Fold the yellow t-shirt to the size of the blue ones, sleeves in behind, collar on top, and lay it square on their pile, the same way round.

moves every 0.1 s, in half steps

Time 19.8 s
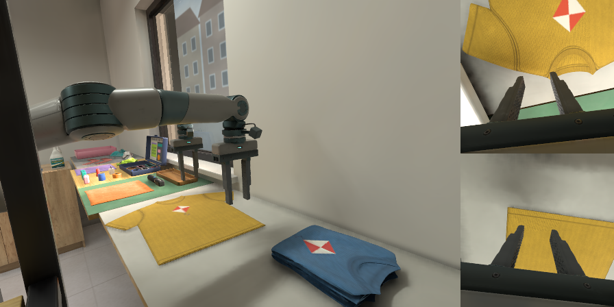C510 R501566419500600500415500448050e431496369 L451569501500600500414500449049e376485540

R504558498 L499548503
R502556499500500500496 L499546503500498500497
R503552501 L499544503e510526492
R500548500 L499540503e510526492
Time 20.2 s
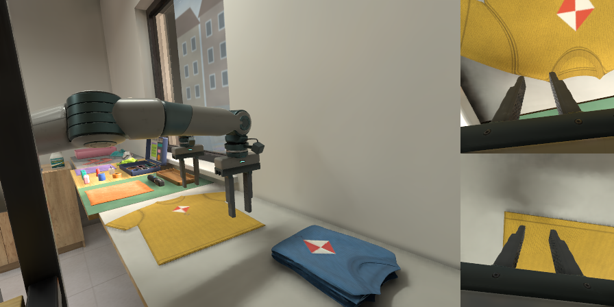C510 R502577418500600500415500448046e432500370 L451578502500600500415500448046e377490540

R500544500 L498536501
R500538500 L498532501
R498534501 L498528501
R498528501500500500497 L498524501500500500497
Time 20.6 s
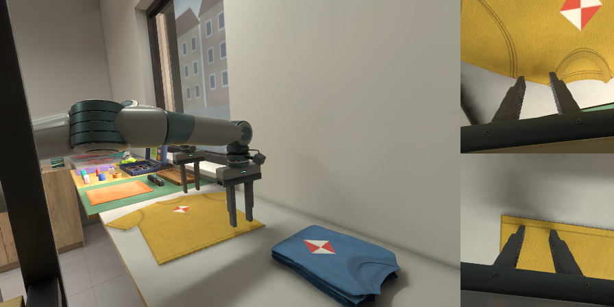C510 R503584418500600500415500448046e433504371 L452584502500600500415500448046e378493539

R496516502500500500497 L496516502500500500497
hold
hold
hold
hold
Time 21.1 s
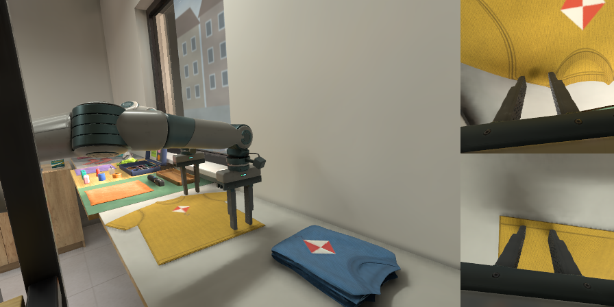C510 R503585418500600500415500448043e433505371 L452586502500600500415500448043e378494539

hold
R498500501 L499500498
R498504501 L500504496
R496508502 L502508495
R496508500 L500508496
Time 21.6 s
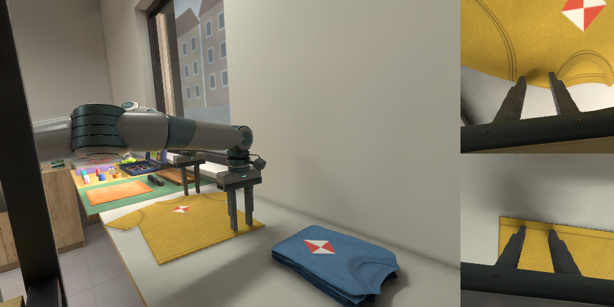C510 R503586418500600500415499448043e433506371 L452586501500600500415500448043e379495539

R496506500 L499508498
R497504499 L496506502
R498504501 L496506502
R498506501 L496506502
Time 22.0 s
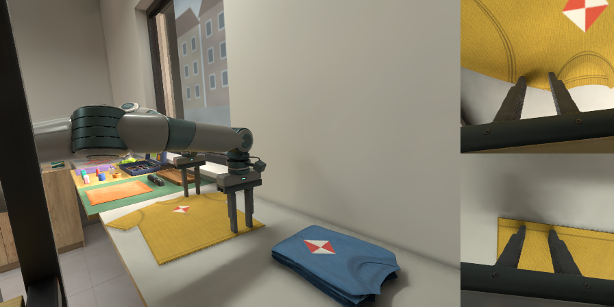C510 R503588418500600500415499448043e433506371 L452588501500600500415500448043e379496538

R496506502 L498508501
R496506502 L498508501
R496506502 L498506501
L498506501
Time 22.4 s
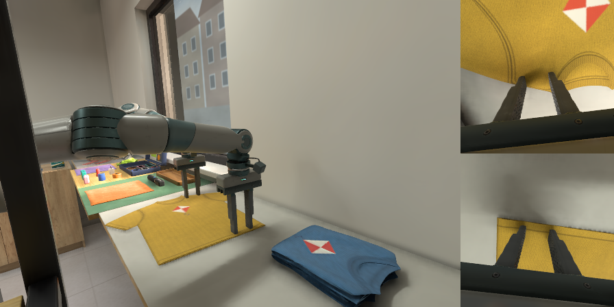C510 R503589418500600500415500448043e433507371 L452589501500600500415500448043e379497538

hold
R496504502500500500500
R496504502500500500495 L498506501500500500495
L498504501
hold
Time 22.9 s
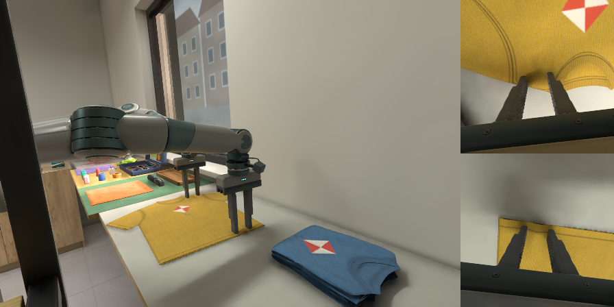C510 R503589418500600500415500448038e433507371 L452589501500600500415500448039e379497538

hold
R496504502500500500495 L496504502500500500494
hold
hold
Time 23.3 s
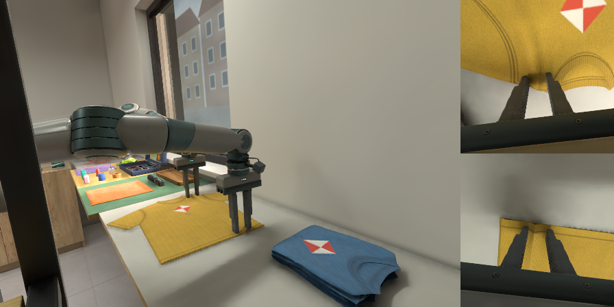C510 R503589418500600500415500448034e433507371 L452589501500600500415500448033e379497538

hold
R496504500500500500494 L496504502502500499496
hold
hold
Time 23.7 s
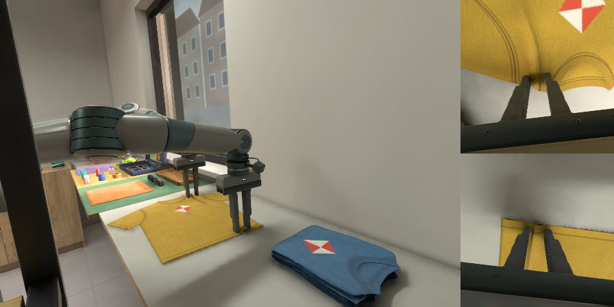C510 R503589418501600500415501448028e433507371 L452589501500600500415500448029e379497538

L499504503500500500500
R498504501500500500495 L499504503500500500494
hold
hold
hold
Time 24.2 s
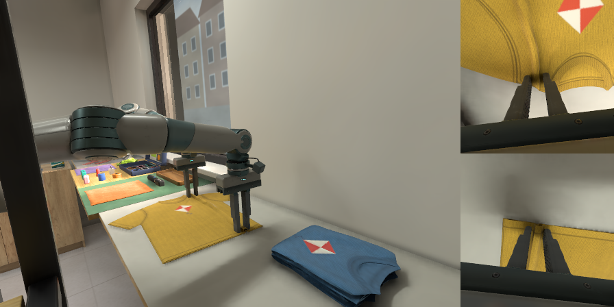C510 R503589418501600500414501448023e433507371 L452589501500600500415500448023e379497538

R496504500500500500495 L496504502500500500495
hold
hold
L498506501
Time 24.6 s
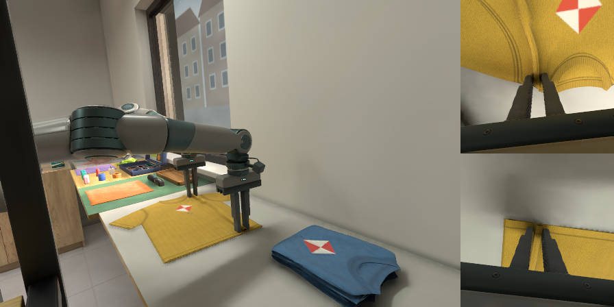C510 R503589419501600500414501448018e433507370 L452589501500600500415500448019e379497538

R497504499499498503495 L498504501500500500494
hold
hold
R496506500500500500500
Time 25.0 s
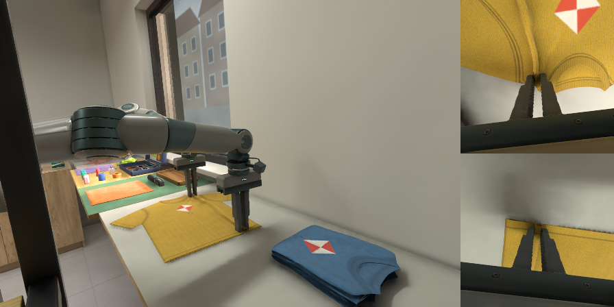C510 R503589418500600500415500448014e433507371 L452589501500600500415500447013e379497538

R496506500500500500495 L497506503500500500495
hold
R497504499 L497504503
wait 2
R497506499
hold
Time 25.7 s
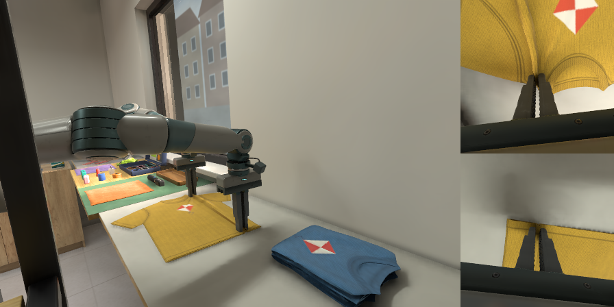C510 R503589418500600500415500448008e433507371 L452589501500600499415500448007e379497538

hold
R496504500
L498506501
hold
R497506499
L497504503
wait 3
R496504500
hold
hold
R497506499
hold
hold
R497504499
L498506501
hold
R496506500
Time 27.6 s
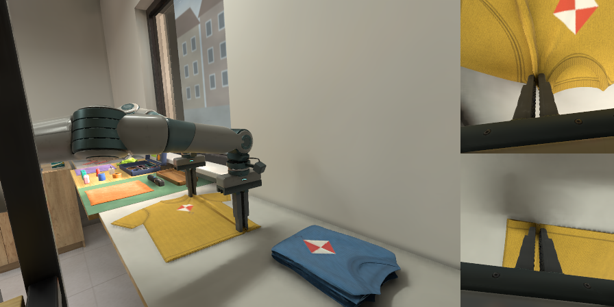C510 R503589419500600500415500448008e433507371 L452589501500600500415500447007e379497538

L497504503
hold
hold
R497504499
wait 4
R496506500
hold
hold
R497504499 L498506501
hold
hold
L497504503
R496506500
hold
hold
hold
R497504499
hold
hold
hold
R496506500
hold
hold
R497504499 L498506501
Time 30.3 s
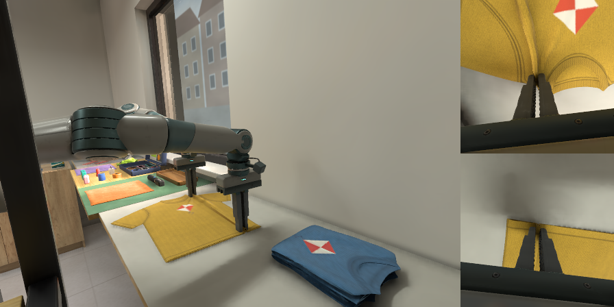C510 R503589419500600500415500448008e433507371 L452589501500600499415500448007e379497538

hold
hold
L497504503
R496506500
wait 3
R497498499 L499498503502500499500
R497490499500500500500 L499490503
R498480501499502498500 L499480503503500497500
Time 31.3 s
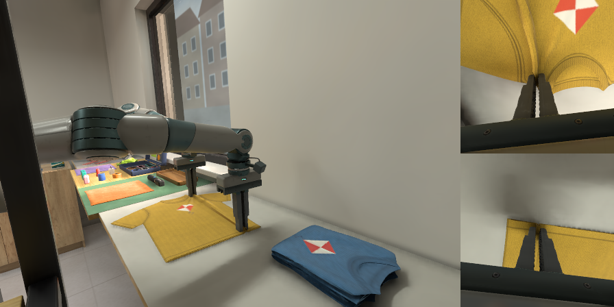C510 R503588418500600500415500448008e433507371 L452589501500600500415500448007e379497538

R498470501501502497495 L496468502503500497495
R496458502 L496460502503502497500
R496454502502500495500 L497454503503502497500
R499452503504500494500 L502452504504500494500
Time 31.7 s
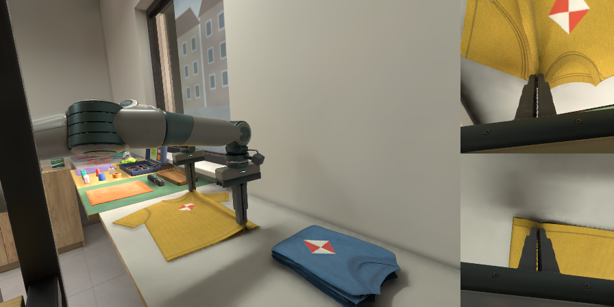C510 R503582419502600501415502448004e432504369 L453582501502600502415503448004e378492539

R502450504505500491500 L502450504505500491500
R504446505507500491500 L503448503506500489500
R504444505506500489500 L504444505506500489500
R504444505508500488500 L505444507506500489500
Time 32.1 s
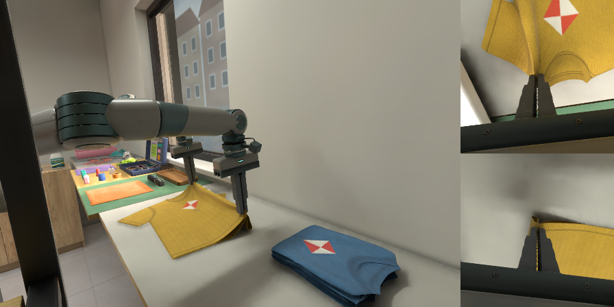C510 R504574419507600505415509448003e431500365 L454574502508600505415509448004e376486539

R505446507508500488500 L506446508507500491500
R506450508507500491500 L506450508507500491500
R507450508507500491500 L505452507507500491500
R507456506505500491500 L505456507507500491500
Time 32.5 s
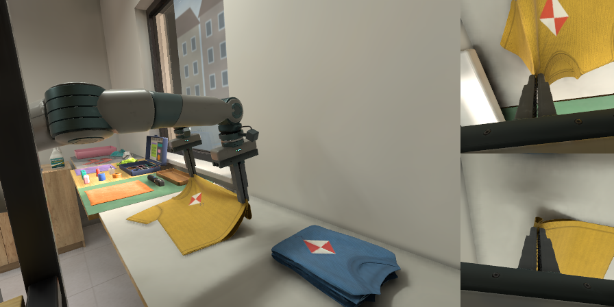C510 R506566420513599509416516449003e429497362 L455566503513599509416516449004e374480539

R504460505505500491500 L505460507507500491500
R504466505503500492500 L504466505
R502472506504500494500 L502472506504500494500e496482491
R500480504 L502482504
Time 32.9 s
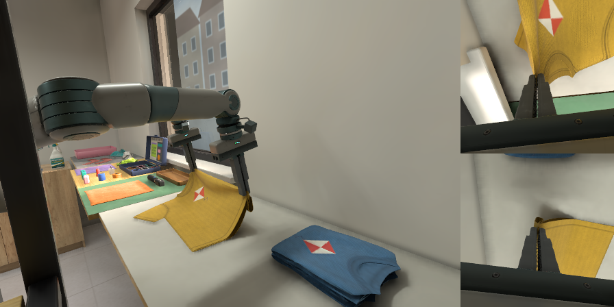C510 R507561421517598511416520449003e428495360 L456561503517598512416520449004e373476538

R499488503 L499490503
hold
hold
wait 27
R499488503501500497500 L499488503501500497500
